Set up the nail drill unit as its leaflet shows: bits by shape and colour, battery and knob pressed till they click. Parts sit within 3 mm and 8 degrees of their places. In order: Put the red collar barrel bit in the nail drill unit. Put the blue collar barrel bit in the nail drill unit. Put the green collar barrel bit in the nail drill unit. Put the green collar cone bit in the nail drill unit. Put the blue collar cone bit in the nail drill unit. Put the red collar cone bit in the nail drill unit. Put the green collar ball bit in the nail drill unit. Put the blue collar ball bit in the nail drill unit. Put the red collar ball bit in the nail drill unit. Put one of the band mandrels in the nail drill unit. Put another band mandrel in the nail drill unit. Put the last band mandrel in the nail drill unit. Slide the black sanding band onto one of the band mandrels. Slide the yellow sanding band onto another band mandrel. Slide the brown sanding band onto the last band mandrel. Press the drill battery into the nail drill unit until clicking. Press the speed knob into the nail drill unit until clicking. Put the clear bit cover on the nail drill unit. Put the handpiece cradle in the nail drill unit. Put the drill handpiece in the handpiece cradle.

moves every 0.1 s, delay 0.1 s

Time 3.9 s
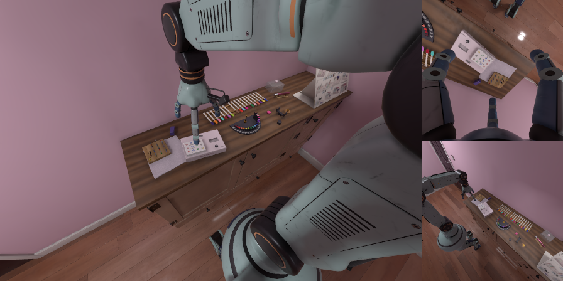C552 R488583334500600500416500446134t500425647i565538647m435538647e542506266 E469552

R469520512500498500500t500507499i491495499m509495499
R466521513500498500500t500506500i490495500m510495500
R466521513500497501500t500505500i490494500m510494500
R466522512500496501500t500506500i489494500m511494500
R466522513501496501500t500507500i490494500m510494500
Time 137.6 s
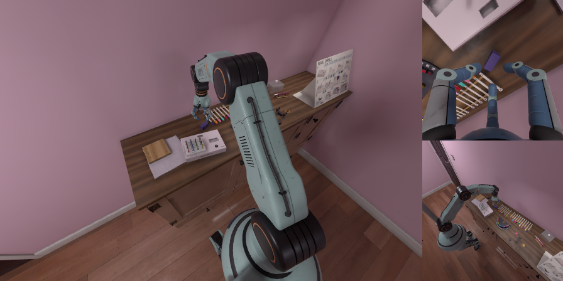C552 R488641404500600499425501566046t500469647i527515647m473516647e517544330 E469552

R500510500
hold
hold
hold
R499506500500499500500
R498513500500498500500
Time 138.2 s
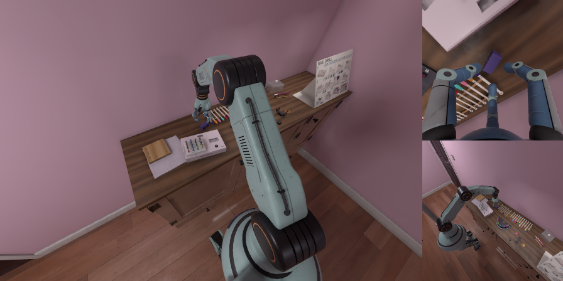C552 R488644404500600500425500566046t500469647i527515647m473516647e516545331 E469552

R498517500
R499517500
R499515500
R500512500
R500507500
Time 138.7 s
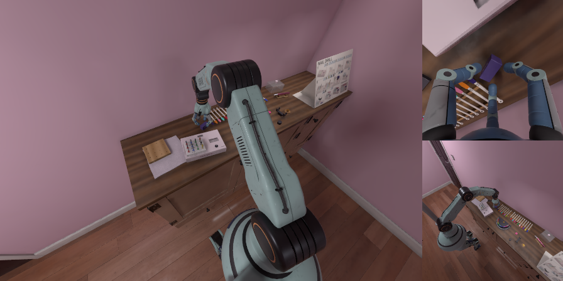C552 R487653404500600500424501565046t500469647i527515647m473516647e515549333 E469552

hold
hold
Rt500505500i495497500m505497500
hold
Rt500505500
Rt500505500i495497500m505497500
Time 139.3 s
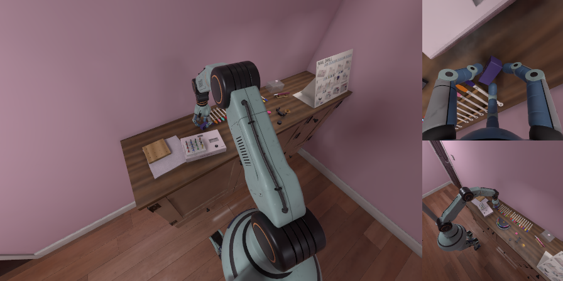C552 R487654404500600500424500565039t500472647i524514647m476514647e515549333 E469552

Rt500505500i495497500m505497500
Rt500500499i498499500m505497500
Rt500499499i500500499m505497499
Rm506496499
Rt500505499i494496498m505497498
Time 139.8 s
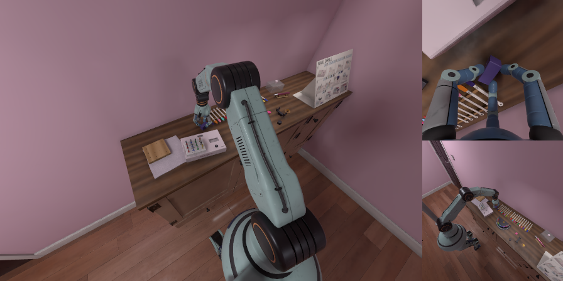C552 R487654404500600500424500565032t500474647i521512647m481512647e515549333 E469552

Rt500514495i485491493m512492493
Rt500521492i477486488m519487488
Rt500521490i480487487m520485486
R500499500t500521490i486487490m515486489
R500492500t500520491i488488491m514487490
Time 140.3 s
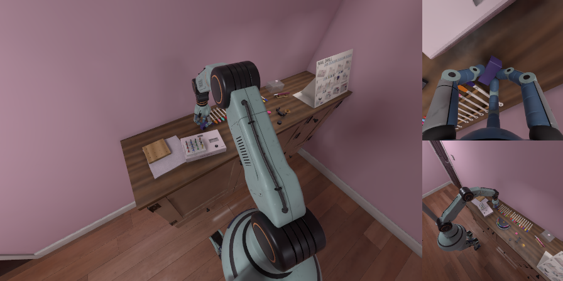C552 R487654404500600500424500565017t500476646i508510642m491510643e515549333 E469552

R501482499i490488492m512487491
R503472494500504500500
R506467487500508500500
R513470472500514500500
R519477458500519500500i490487492m510486491
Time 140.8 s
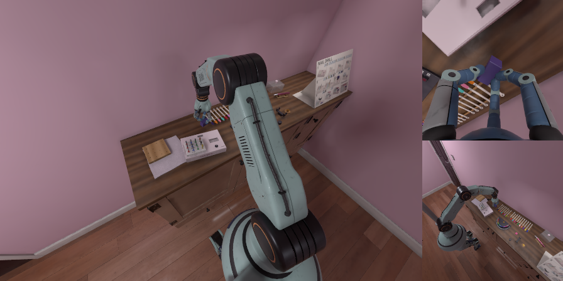C552 R489641400500600500430500571016t500476646i507510642m494510643e518538325 E469552

R522483450500522500500
R523488450499522500500
R521495455499518500500
R516503464499514500500
R510511478499509500500
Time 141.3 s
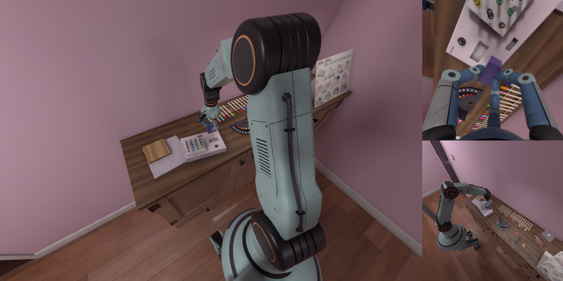C552 R501635376500600501460499592016t500476646i507510642m494510643e525521308 E469552

R504515491i491486492m509485492
R501511498
hold
R500500500
hold
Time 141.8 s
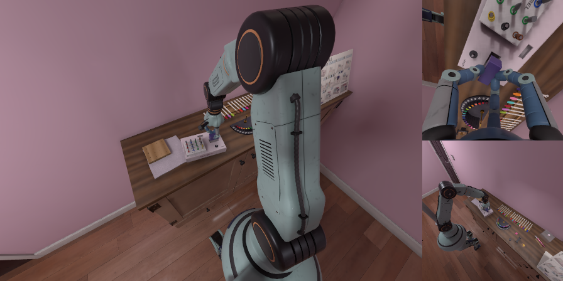C552 R503640371500600500465500594016t500475646i507510642m494510643e525521308 E469552

Ri491485491m508485491
R499502501499500499500
R498504502497500498500
R498505503496499498500
R499505502496499497500
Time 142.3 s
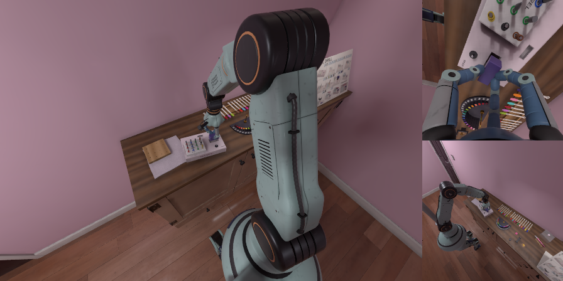C552 R502641372502600497465503594016t500475646i507510642m494509643e524523311 E469552

R500505501497499497500
R500506500i492484492m507484492
R500506500499500500500
R500505500
R500505500
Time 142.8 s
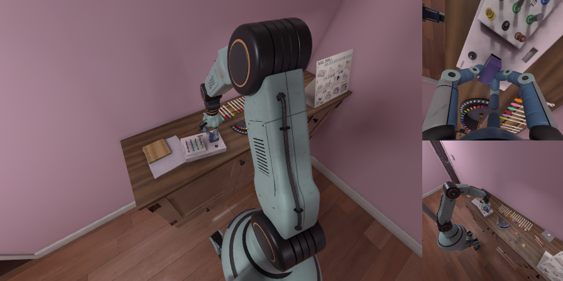C552 R503644372505600493464508593016t500475647i507509642m493509643e523526313 E469552

R500506500
R500506500
R500507500
R501508500t500522490m506485493
R501508500
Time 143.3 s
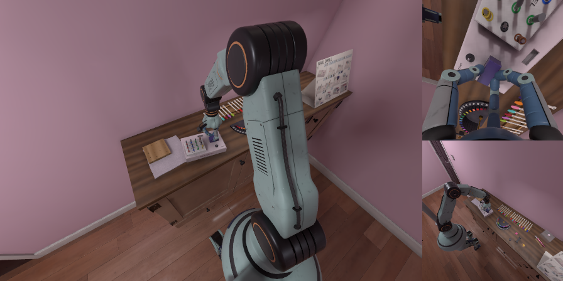C552 R502646372505600493464508593015t500475647i507509642m493509643e522527315 E469552

R500506500
R500507500
R501509500i494485492m505485493
R501510500
Rt500521491i490489492m512489491
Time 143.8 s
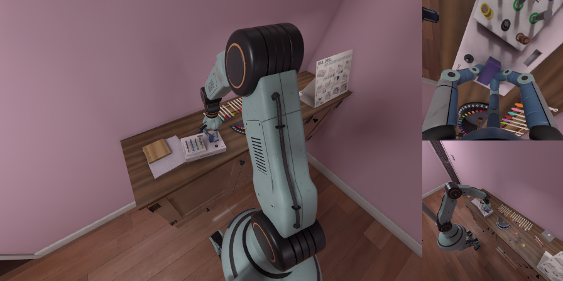C552 R502648373505600493464508593015t500474646i506509642m493508642e522528316 E469552

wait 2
R500509500
hold
R500507500
R500503500
R500500500
R500498500
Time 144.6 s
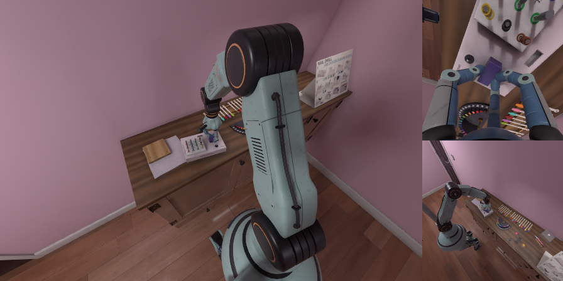C552 R502647372505600493464509593015t500475646i506510641m494510642e522528316 E469552

R500498501
R500498501
hold
hold
R500500500
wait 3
Rt500513495i493492495m508492494
Rt500503499i498498499m502498499
Rt500498500i501501500m499501500
Rt500496500i503502500m497502500
Rt500494500i509504501m492504501
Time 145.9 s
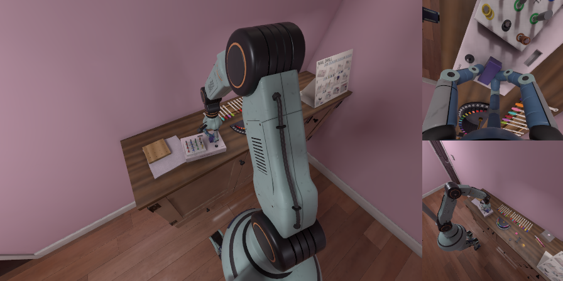C552 R502647372505600493464508593019t500473647i507511642m493511643e522527315 E469552

Rt500494500i513504503m487504502
Rt500498500i513503504m487503503
Rt500503500i510501503m489501502
R500497500i506500502
R500488500i504500501m496500501
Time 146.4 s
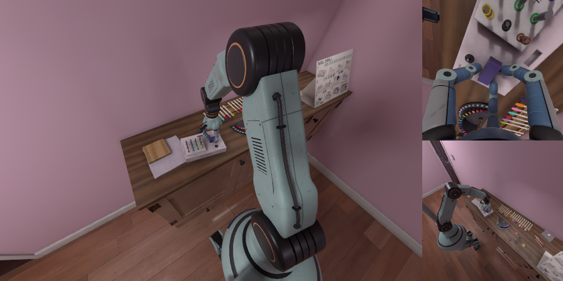C552 R502647372505600493464508593039t500471647i522514646m477514646e522527315 E469552

R504479501500501500500
R515475505500504500500
R528477510501507500500i501500500
R542487515501510500500
R552496518501513500500
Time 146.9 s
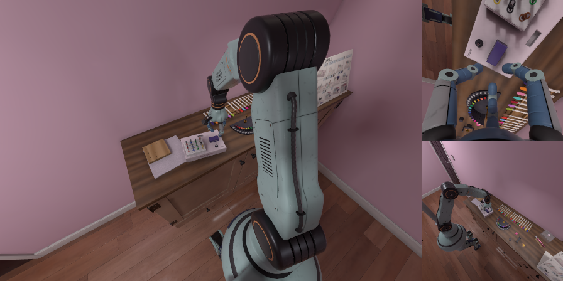C552 R514636377503600494473507596040t500472647i524514647m476514646e529523312 E469552

R556501519502515499500
R555501519503516499500
R556500519503518500500
R556500519503519500500
R555500519503519500500
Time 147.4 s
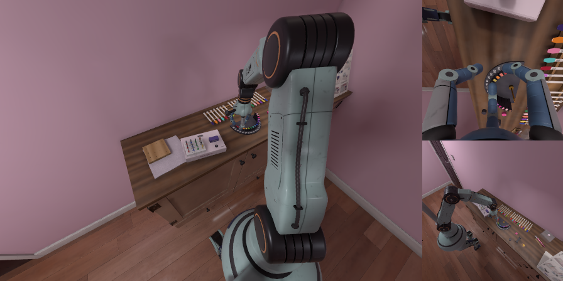C552 R544636387501600497505503600041t500472647i525514647m476514646e540525317 E469552

R555500519503519500500
R555501519503520500500
R555501519503520500500
R556500519503520501500
R555500519503519501500
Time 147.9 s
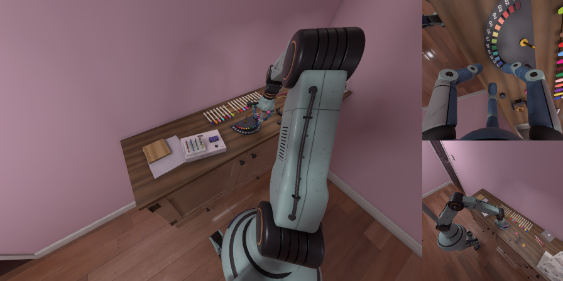C552 R571636397500600501537499593041t500472647i525514647m476514646e551530322 E469552

R556500519503518501500
R555501520503517501500
R555502519503515501500
R551506518503513501500
R539516515503510500500
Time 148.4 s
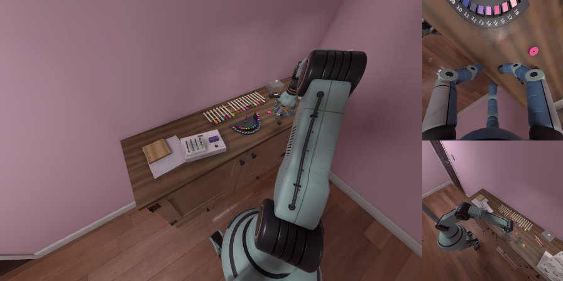C552 R603637409497600506566497575041t500472647i525514647m476514646e570544332 E469552

R526524511502507500500
R512524506501504500500
R504519502501502500500
R500510501
hold
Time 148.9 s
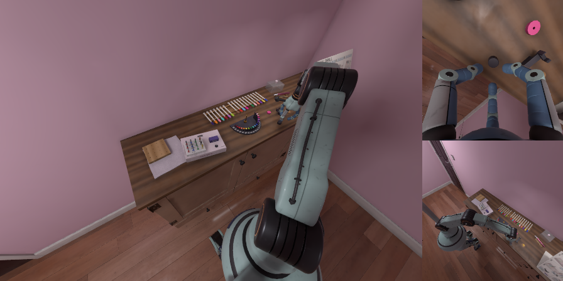C552 R610647412497600508572496569041t500472647i525514647m476514646e575552335 E469552

hold
R498507502
R497514503
R497517504
R497517503
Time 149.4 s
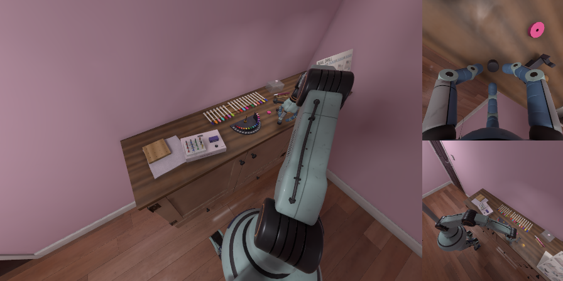C552 R609652414497600508572496569041t500472647i525514647m476514646e575555337 E469552

R498516502
R499513501
R500508500
hold
hold
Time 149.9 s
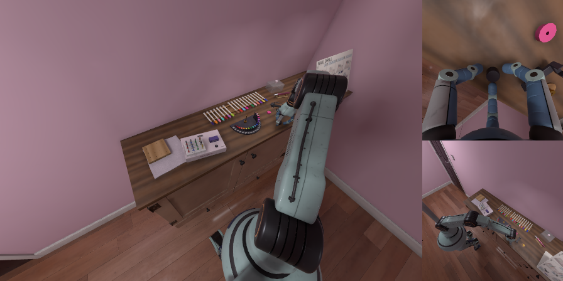C552 R609658414497600509572496569041t500472647i525514647m476514646e576558339 E469552

Rt500505500i496498500m504498500
hold
Rt500505500i496498500m504498500
Rt500505500i496497500m504498500
Rt500505500i496497500m504498500
Rt500505500i496497500m504498500
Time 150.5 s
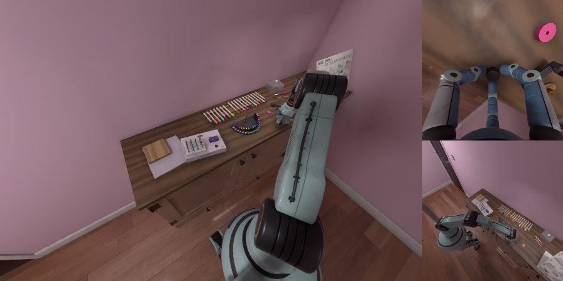C552 R609658414497600509572496569027t500479647i519511647m481511646e576558338 E469552

Rt500505500i495498500m504497500
Rt500505500i495498500m504497500
Rt500504499i495497498m504497498
Rt500510494i486491492m514492492
Rt500517490i478487485m522488486
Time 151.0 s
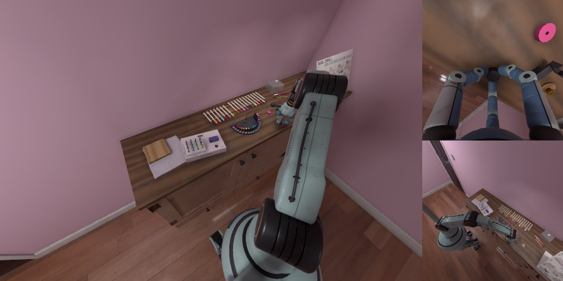C552 R609658414497600509572496569021t500483647i517510647m483509646e576558338 E469552

Rt500519489i476486484m523487485
R500499500t500517491i477487485
R500491500
R499482500m522488486
R495471497500498500500
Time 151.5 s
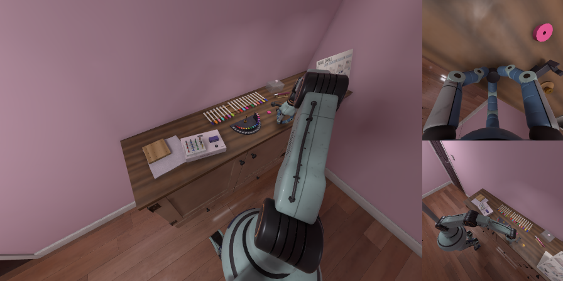C552 R609655414497600509572496569019t500484646i516509646m484509646e575557338 E469552

R488464494500495500500
R473466486500491500500
R459475479499489500500
R451485475499487500500
R447492473499486500500
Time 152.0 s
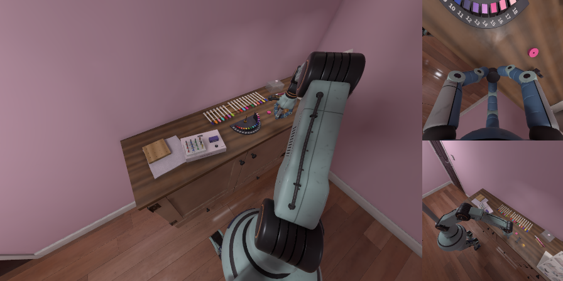C552 R595640407497600509561495579019t500484646i516509646m484509645e568542331 E469552

R447496472499485500500
R446496472499483501500
R447496473499483501500
R447496473500482500500
R447496473500482500500
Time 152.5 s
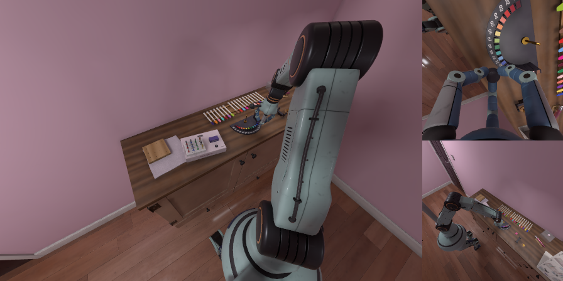C552 R564637390495600507532495595019t500484646i516509646m484509645e550525316 E469552

R447496473499482501500i477486485m523489486
R447496473499483501500
R447496473499483500500
R446496472499483500500
R446496473499484501500
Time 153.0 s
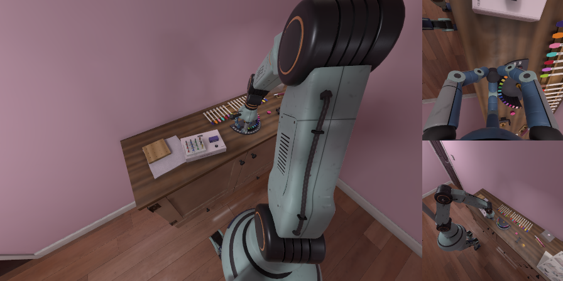C552 R538635376494600505503495600019t500484646i516508646m485509645e540518306 E469552

R447496473499486501500
R449497474499488501500
R454502477500490501500
R462507481500492501500
R477513489499495501500
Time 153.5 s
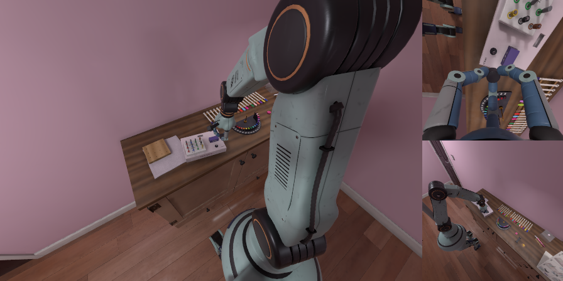C552 R510635361492600504478495597019t500484646i516508646m485510645e531514296 E469552

R490517496499498501500
R497512500
hold
hold
hold
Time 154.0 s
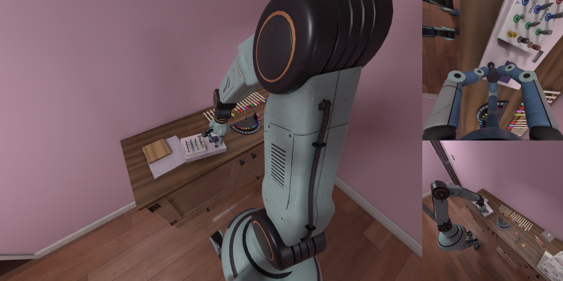C552 R507639360492600503477496597019t500484646i516508646m485510645e530516299 E469552

Ri476488485m522488487
R500503500
R500505500
R500506500
R500505500
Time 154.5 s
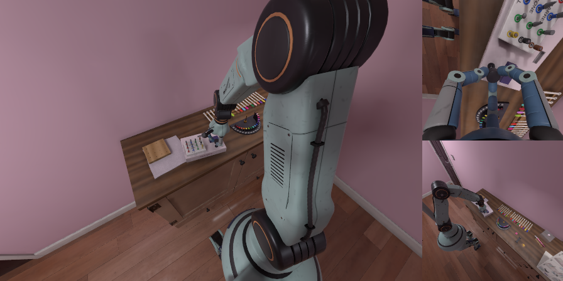C552 R507641360491600503477496597019t500484646i516509646m484509646e530516300 E469552

R500505500
R500506500500500501500
R500506500
R501506499
R500506499
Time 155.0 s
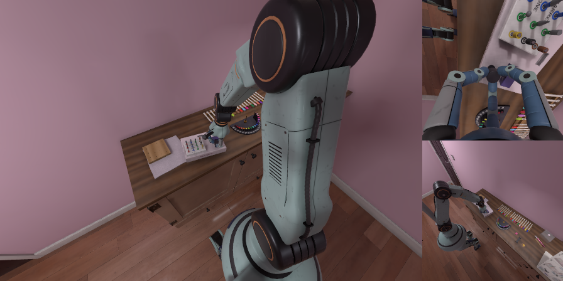C552 R507644360491600502477496597019t500484646i516509646m484509646e529517302 E469552

R500506500
R500505501
R500505500
R500506500
R500506501
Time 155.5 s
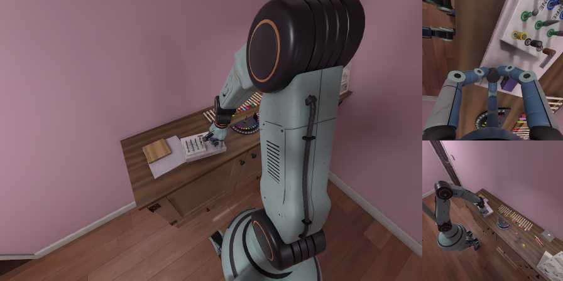C552 R507647360491600502477495597019t500484646i516509646m484509646e529518304 E469552

R500505501
R500506501
R500507501
R500509501
R500510501
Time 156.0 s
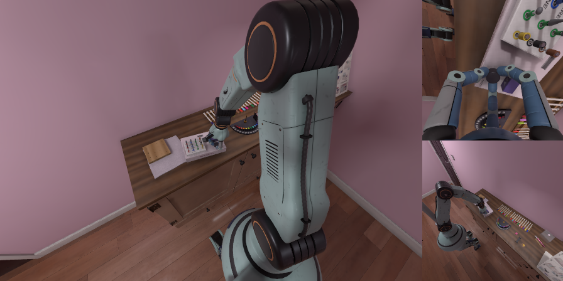C552 R507648360491600503477495597018t500484645i516508645m485509645e528519305 E469552

Ri478488486m521487486
R500501501
hold
hold
hold
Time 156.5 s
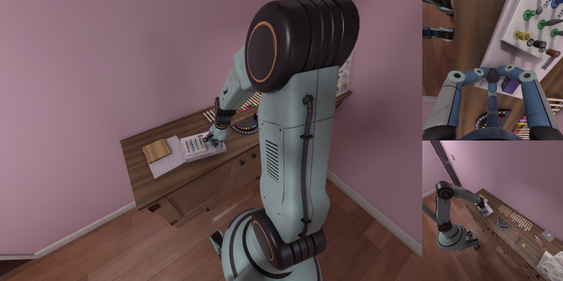C552 R507648360491600502477495597018t500484645i516508645m485509645e528519305 E469552

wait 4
R500501501
R500499501t500517491i478488487m522488487
hold
R500499501
hold
hold
Rt500509495i488494494m512494494
Rt500501500i499500500m501500500
Rt500498500i502501500m498501500
Rt500497500i502502500m497502500
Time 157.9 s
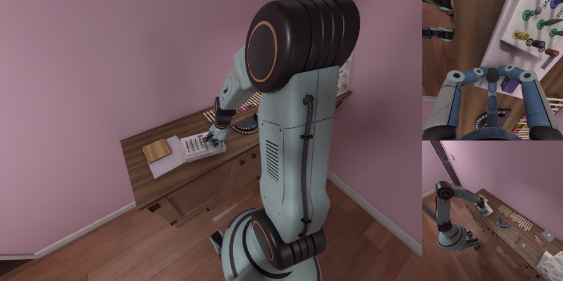C552 R507648360490600502477495597021t500482646i517508646m483509646e528519305 E469552

hold
R500500500500499500500i501501500m499501500
R500495500
R500485500500500500500m501500500
R502476507500501500500
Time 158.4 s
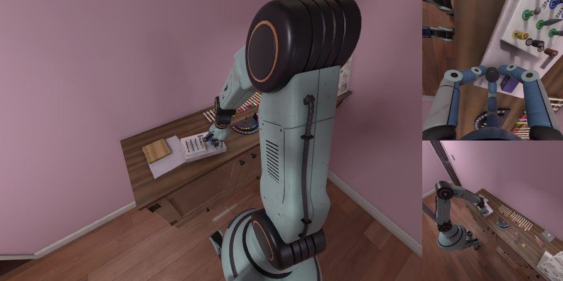C552 R507646360490600503476495597026t500479646i519510646m481510646e529517302 E469552

R507472522500502499500
R511476538500502499500t500499500i501501500m499501500
R514484551501502499500t500498501i501501501m498501501
R516490559501503498500
R517491561501503498500i501501501
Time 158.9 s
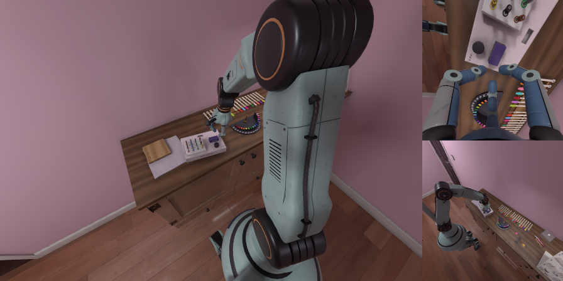C552 R511635375491600504479495598027t500478646i519511646m481511646e531519306 E469552

R517491560502503498500
R517491560502504498500
R515492557502503499500
R514493552502502499500
R511494542502502499500
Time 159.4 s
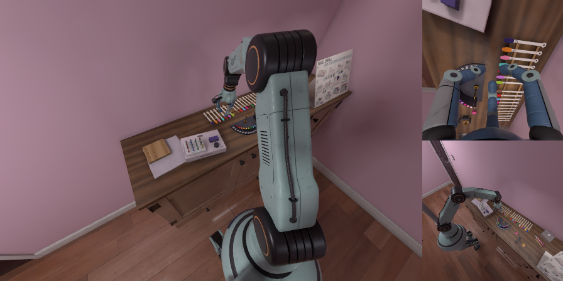C552 R519630407495600505484494599030t500477647i520511647m480511647e533533325 E469552

R508496530
R505498518
R502499507
hold
hold
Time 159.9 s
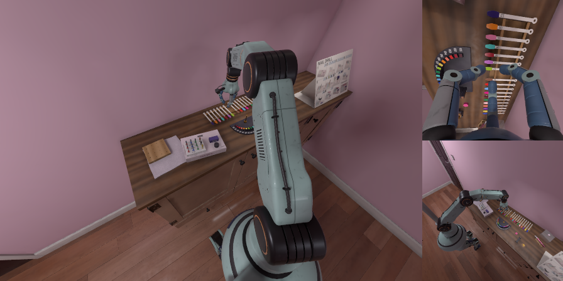C552 R523628422496600507486493599030t500477647i520511647m480511647e534543334 E469552

hold
hold
B500498500
B500495500
B501491500
B501489500
